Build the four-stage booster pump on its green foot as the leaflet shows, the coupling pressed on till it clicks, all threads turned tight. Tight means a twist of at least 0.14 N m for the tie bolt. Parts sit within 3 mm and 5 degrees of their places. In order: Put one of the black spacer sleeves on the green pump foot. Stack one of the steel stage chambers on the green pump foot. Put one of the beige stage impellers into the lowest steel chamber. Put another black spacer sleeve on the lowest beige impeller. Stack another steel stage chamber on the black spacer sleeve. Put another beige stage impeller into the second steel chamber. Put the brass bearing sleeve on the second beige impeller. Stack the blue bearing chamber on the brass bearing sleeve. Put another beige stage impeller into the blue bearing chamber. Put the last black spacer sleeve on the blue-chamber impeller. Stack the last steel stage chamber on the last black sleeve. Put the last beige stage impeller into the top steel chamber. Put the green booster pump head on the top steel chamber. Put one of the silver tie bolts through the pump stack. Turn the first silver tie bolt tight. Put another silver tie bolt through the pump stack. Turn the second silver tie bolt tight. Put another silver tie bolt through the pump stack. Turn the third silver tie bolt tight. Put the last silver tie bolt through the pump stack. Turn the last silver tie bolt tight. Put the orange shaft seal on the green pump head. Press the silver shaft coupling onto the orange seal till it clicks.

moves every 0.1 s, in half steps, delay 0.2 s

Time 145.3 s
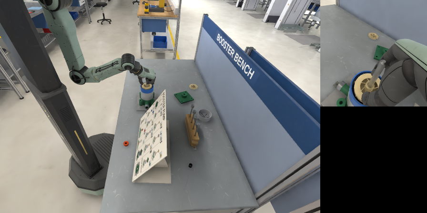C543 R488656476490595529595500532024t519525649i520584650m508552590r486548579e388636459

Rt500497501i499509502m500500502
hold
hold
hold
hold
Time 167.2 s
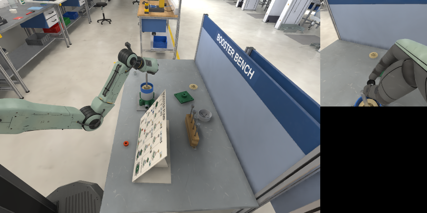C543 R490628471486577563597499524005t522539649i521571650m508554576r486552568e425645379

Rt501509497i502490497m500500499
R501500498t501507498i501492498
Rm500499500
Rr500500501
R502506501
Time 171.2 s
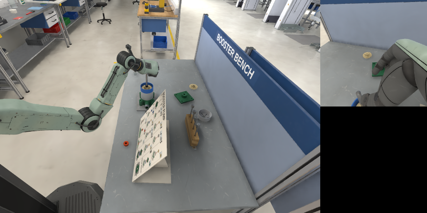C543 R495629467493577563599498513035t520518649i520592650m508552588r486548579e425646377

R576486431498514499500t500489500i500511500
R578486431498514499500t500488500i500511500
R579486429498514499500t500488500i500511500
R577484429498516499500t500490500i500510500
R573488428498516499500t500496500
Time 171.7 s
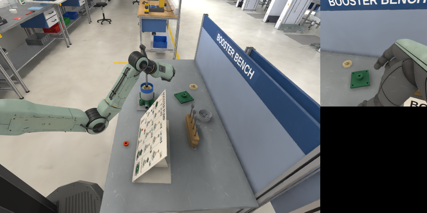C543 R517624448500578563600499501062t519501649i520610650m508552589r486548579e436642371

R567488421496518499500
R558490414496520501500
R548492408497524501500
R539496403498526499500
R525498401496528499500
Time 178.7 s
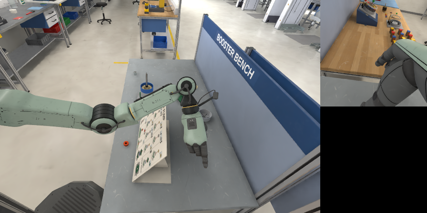C543 R556637335542591492482500402075t519492649i520620650m508552589r486548579e455618355

B502500503
B508500500
B516500500
B524500501
B532500502
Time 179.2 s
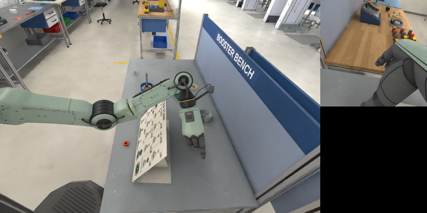C543 R555637345542591494485500401075t519492649i520620650m508552589r486548579e454618360

B539500503
B545500504
R499500502 B550500504
B555500504
B558500504
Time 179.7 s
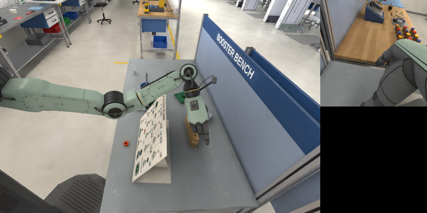C543 R562637360542591495486500401075t519492649i520620650m508552589r486548579e462618377

B560500504
B562500504
B562501505
B561501505
B558500502
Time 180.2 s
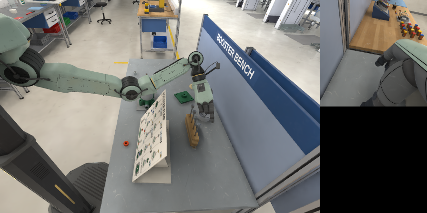C543 R576637395542591495488500401075t519492649i520620650m508552589r486548579e475618408

B555500501
B551500503
B546500504
B540500503
B533500503
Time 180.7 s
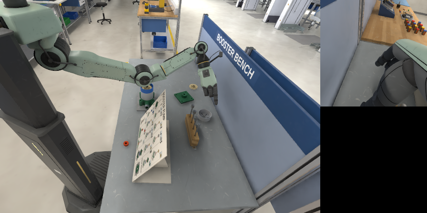C543 R588637427542591496489500401075t519492649i520620650m508552589r486548579e487618438

B525500502
B517500501
B509500500
hold
hold
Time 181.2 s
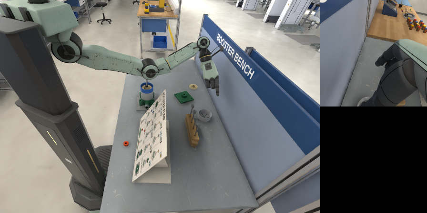C543 R595637444542591496490500401075t519492649i520620650m508552589r486548579e493618454

hold
hold
hold
R489528501
R477558499
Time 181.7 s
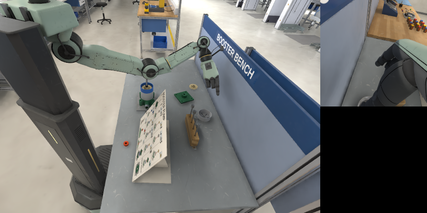C543 R595637444542591496490500401075t519492649i520620650m508552589r486548579e493618454

R469582498
R465594499
R462602500
R465602499
R471598499
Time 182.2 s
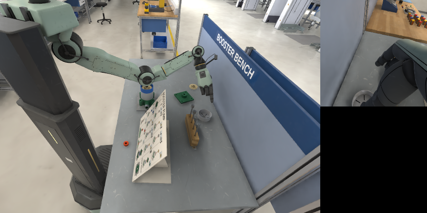C543 R589654444542591496490500401075t519492649i520620650m508552589r486548579e486632453

R482594498
R494576498
R503556499
R503528499
R500508500
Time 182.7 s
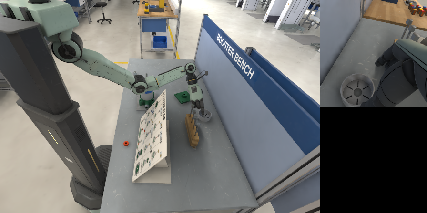C543 R583679443542591496490500401075t519492649i520620650m508552589r486548579e477644451

hold
hold
hold
R519512494
R535524489
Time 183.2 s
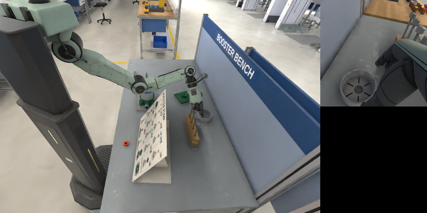C543 R583683443542591496490500401075t519492649i520620650m508552589r486548579e477645451

R533530490
R523532493
R511532498
R503528499t500502500
R498520499t500505500i500497500
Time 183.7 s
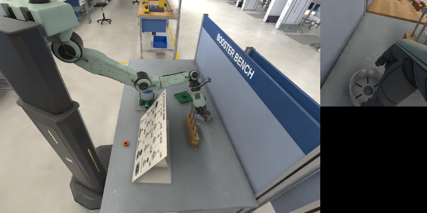C543 R590690441542591496490500401075t519492649i520620650m508552589r486548579e482638451

R500510500
Rt500504500i500497500
Rt500504500i500496500
Rt500504500i500496500
Rt500504500i500496500
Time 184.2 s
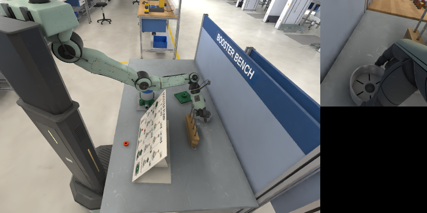C543 R590694441542591496490500401067t520498649i520616650m508552589r486548579e483637451

Rt500504500i500497500
Rt500499500i500497500
Ri500497500
Ri500497500
Rt500505500i500497500
Rt500516501i500487501m500500497r500501497
Rt501526500i501478500m500500496r500500496
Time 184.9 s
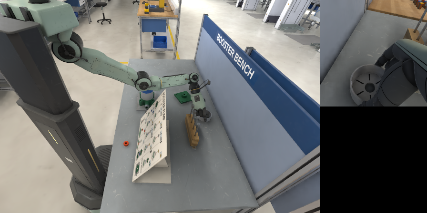C543 R590694441542591496490500401061t520500649i520609650m508552589r486548579e483637451

Rt501526500i502475500
R498486499t501526499i502474499m500500496r500500497
R499460502m500500496r500500497
R503428505498498499500m500500496r500501497
R502404511498494499500m500500496r500501497
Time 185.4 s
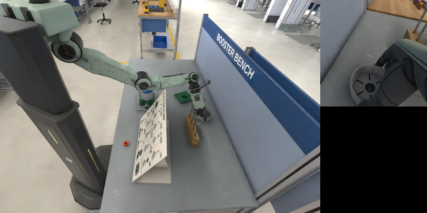C543 R590692441542591496490500401057t519504649i520607650m508553584r486548575e483638450

R505396516500492500500m500500496r500501497
R506394521500492500500
R508394522500490500500m500501497r500501497
R508396522500490500500
R508396522501490498500
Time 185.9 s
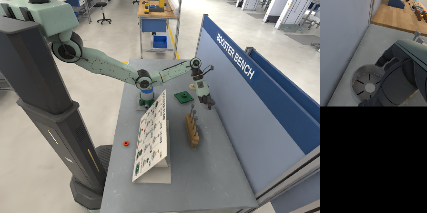C543 R591669445542591498495500400057t519504649i519608650m508553579r486550570e484636452

R508396522501490498500m500501499r500502499
R508396522500490500500
R507396523500490500500
R507396523500490500500
R506396521498490499500
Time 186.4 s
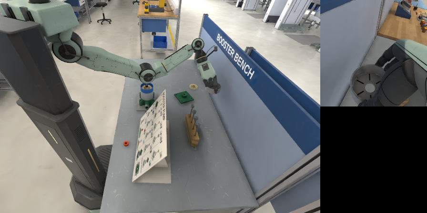C543 R593638452543590503506500400058t519504649i519608650m508554576r486552568e489626456

R506394521499490497500
R505396523501490498500
R502398530500486500500
R495402540500480500500
R485414552500474500500
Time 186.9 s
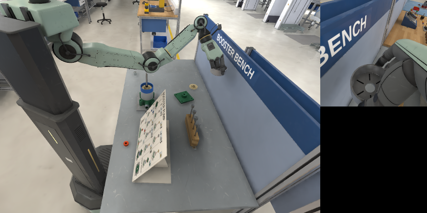C543 R595610458543590507516500401058t519504649i519608650m508554576r486552568e494610460

R476428564500470500500
R470448570500466500500
R465468573500464500500
R461486571499464502500
R461496573501464503500
